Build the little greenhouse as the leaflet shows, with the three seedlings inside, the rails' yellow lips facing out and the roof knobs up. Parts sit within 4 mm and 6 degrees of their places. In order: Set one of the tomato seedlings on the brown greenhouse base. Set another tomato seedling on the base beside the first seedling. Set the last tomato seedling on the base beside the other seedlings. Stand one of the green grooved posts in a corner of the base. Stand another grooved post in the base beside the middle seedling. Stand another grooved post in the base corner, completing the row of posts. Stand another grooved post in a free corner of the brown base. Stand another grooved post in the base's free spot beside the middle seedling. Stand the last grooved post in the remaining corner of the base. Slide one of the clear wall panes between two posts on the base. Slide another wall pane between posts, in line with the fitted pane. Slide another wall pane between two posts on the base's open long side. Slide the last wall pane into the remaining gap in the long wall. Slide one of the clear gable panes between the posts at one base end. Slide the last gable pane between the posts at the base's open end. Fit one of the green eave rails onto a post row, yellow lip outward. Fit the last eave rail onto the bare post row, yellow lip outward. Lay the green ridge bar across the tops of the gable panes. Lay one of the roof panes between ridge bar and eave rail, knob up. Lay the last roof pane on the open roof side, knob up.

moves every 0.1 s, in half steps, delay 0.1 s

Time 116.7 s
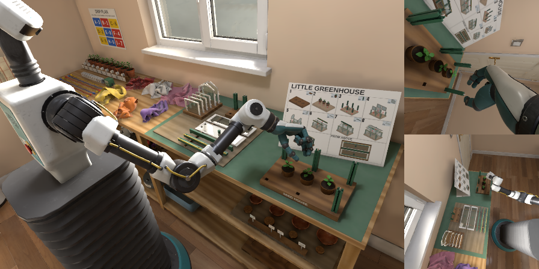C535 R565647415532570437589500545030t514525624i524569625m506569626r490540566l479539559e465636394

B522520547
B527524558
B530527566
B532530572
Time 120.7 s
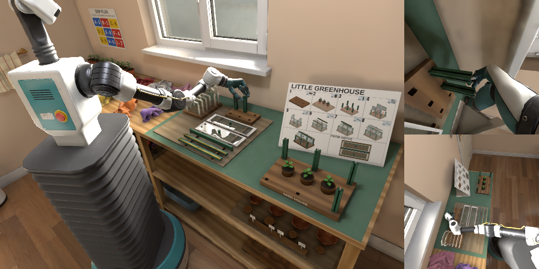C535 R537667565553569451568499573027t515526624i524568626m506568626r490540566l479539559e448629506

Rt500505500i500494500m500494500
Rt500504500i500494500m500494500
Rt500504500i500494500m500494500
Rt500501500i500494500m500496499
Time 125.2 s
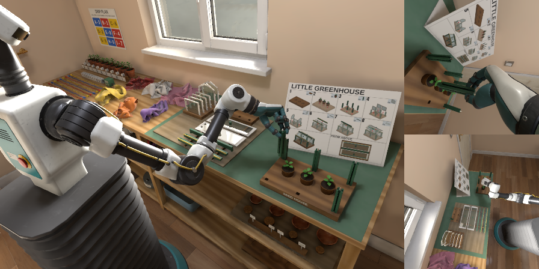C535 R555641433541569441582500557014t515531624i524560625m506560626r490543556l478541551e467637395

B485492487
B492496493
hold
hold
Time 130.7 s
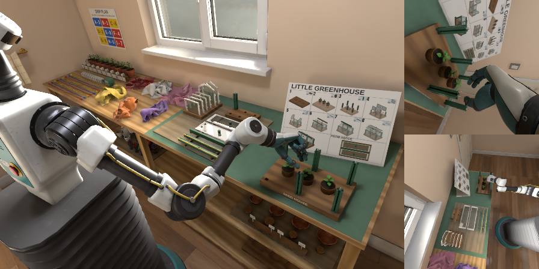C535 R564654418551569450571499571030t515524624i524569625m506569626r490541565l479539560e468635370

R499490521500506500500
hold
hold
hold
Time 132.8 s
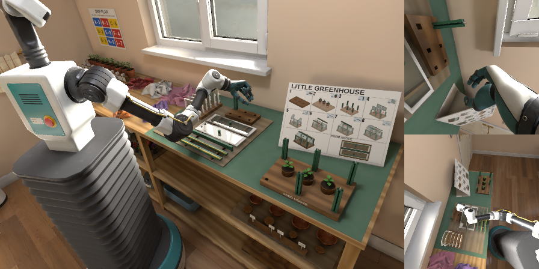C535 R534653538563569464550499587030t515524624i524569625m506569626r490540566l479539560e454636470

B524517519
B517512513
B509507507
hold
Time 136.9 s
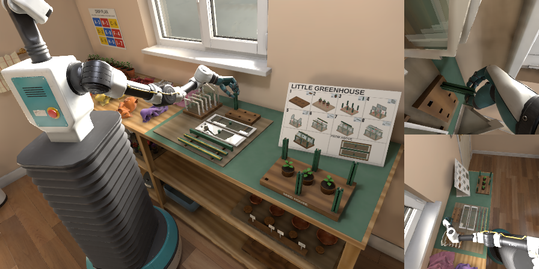C535 R526667576553569451568500574016t515530625i524561626m506560626r490540566l479539560e436627518

Rt500499500i500494500m500500499
Rt501505498i499499499m500497498
Rt501510497i499498498m500495498r500500498l500500498
Rt502515496i499497498m500494498r500500497
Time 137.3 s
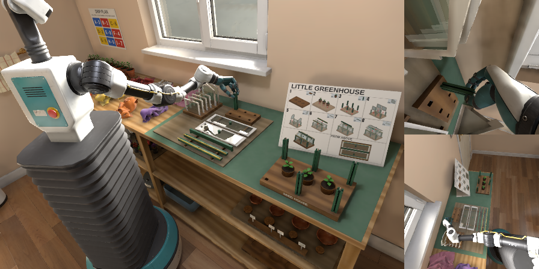C535 R526667576553569451568500574015t515530624i524560625m507559625r490540565l479539559e436627518

Rt501513497i499495499r500500497l501500497
Rt501512497i499495499m499493498r500500497
Ri499494498m499493497r500500497l501500497
Rr500500497
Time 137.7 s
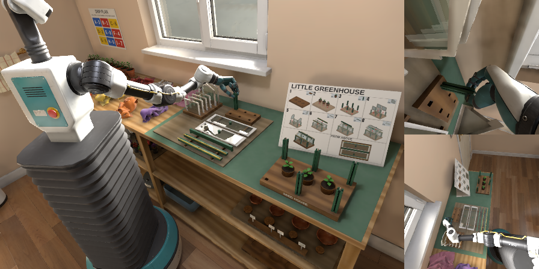C535 R526667576553569451568500574014t515531624i523560625m506559626r490540561l479539556e436627518

hold
R496486498r500501497l500500498
R495472497
R500456490502498499500
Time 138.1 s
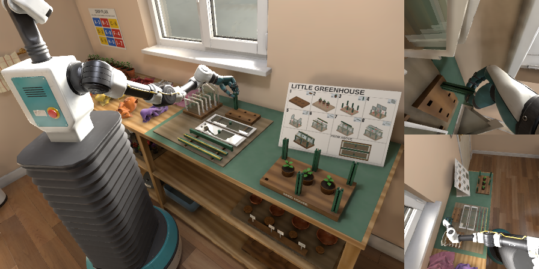C535 R525666576553569451568500574014t515531624i524560625m506559626r490541559l479539554e436627518

R502444478500494500500r499501498l500501498
R504446466500488500500
R505462458501484502500
R504480463500488500500r500502499l500501499
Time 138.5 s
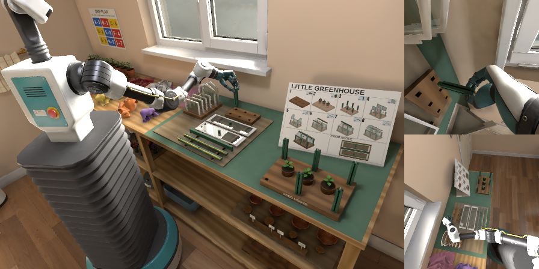C535 R526656571557569455563499578014t515531624i524560625m506559626r490541556l479540552e439631511

R502490483500494500500
R497494497
hold
hold
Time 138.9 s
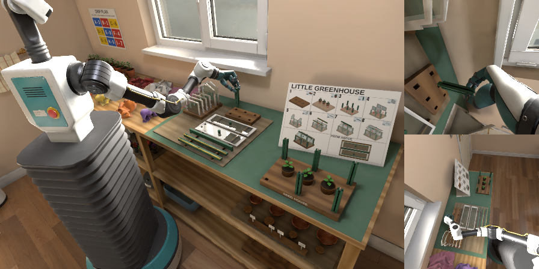C535 R527655568558569458559500581014t515531624i524560625m506559626r490543556l478541551e442634504

B497499497
B487498487
B474496473
B462493460
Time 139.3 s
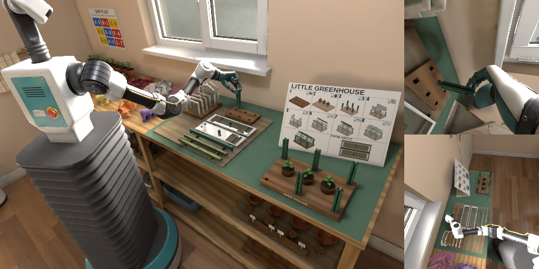C535 R531655556556569455563500578014t515531624i524560625m506559626r490543556l478541551e443634493

B452492451
B444491443
B442491441
Rt499512497i499495499m500494498 B445491443
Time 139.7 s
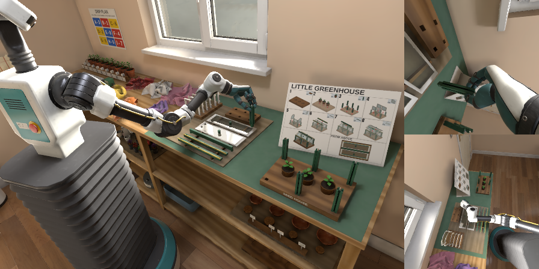C535 R540654507549569448573500568014t515531624i524560625m506559626r490543556l478541551e445634464

B448492446
B456493455
B468495467
B481497480
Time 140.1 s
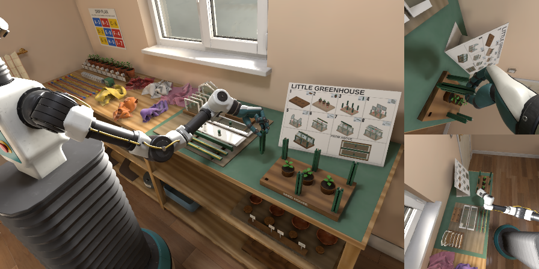C535 R541654457541570441582499557014t514531624i523560626m507559626r490543556l478541551e441634428

hold
hold
hold
hold
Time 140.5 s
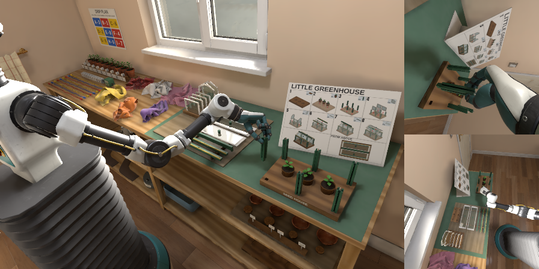C535 R542655452540569440584500555014t514531624i523560626m507559626r490543556l478541551e439633421

hold
Rt501512497m499493497
hold
hold
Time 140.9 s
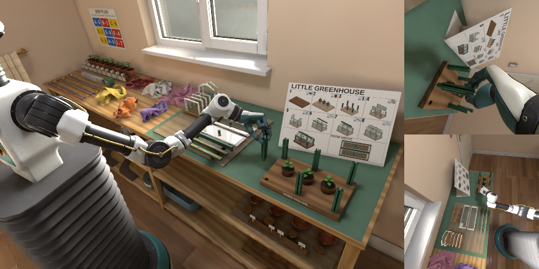C535 R541655451540569440584500555014t514531625i523560626m507559626r490543556l478541551e439634420

hold
hold
R494500483500492500500
R493506465500484500500
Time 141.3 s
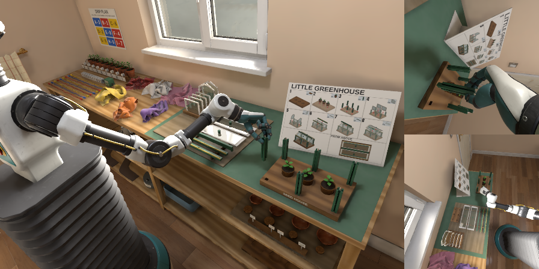C535 R541655450541569441582500557014t514531625i523560626m506559626r490543556l478541551e439634418

R493512449501478498500
R493514442501474498500
R492514444500472500500
R491512448500474500500
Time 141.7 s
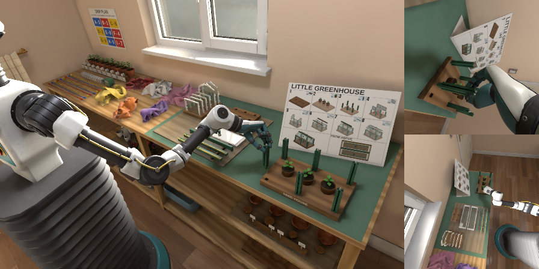C535 R541658441550569448572499569014t514531625i523560626m506559626r490543556l478541551e439636402

R491510457500478500500
R493508465500484500500
R495502481502490501500
hold
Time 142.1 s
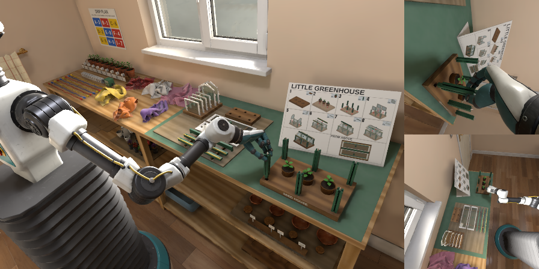C535 R540661432558569456561499579014t514531625i523560626m506559626r490543556l478541551e440630379

R499496502500500500500
R499496502
hold
hold
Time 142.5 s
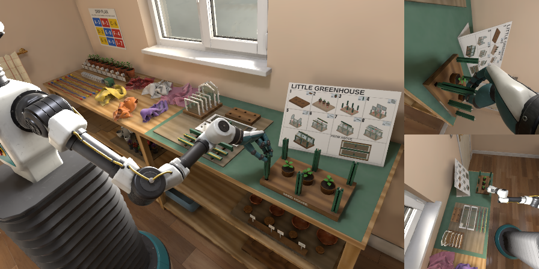C535 R540661432558569456561499579014t514531625i523560626m506559626r490543556l478541551e440630379

R498496499
R498500499500502500500
R497504501
R497506501
R497508501
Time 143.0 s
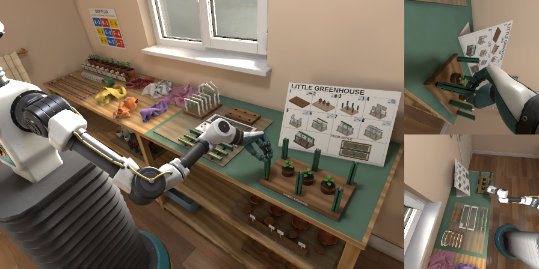C535 R540662432557569456562499579014t514531625i523560626m506559626r490543556l478541551e440631380

R497508501
R497508501
R498508499
R498508499
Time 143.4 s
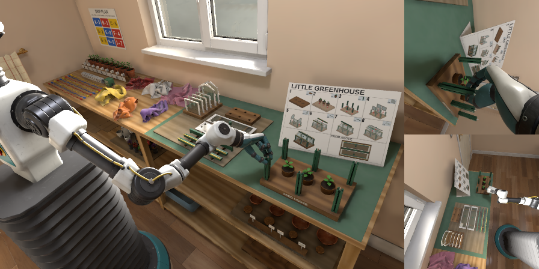C535 R540665432557569456562499579014t514531625i523560626m506559626r490543556l478541551e439632381

R497508501
R497508501
R497506501
R497502501
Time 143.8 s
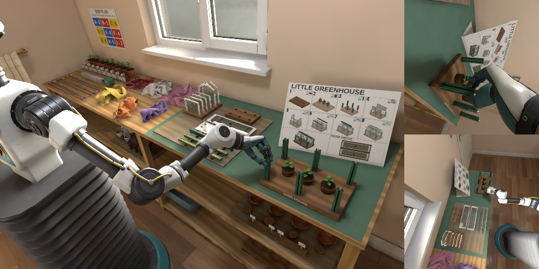C535 R540667432557569456562499579014t514531625i523560626m506559626r490543556l478541551e438633382

Rt502512496i500495498
hold
R498496499
hold
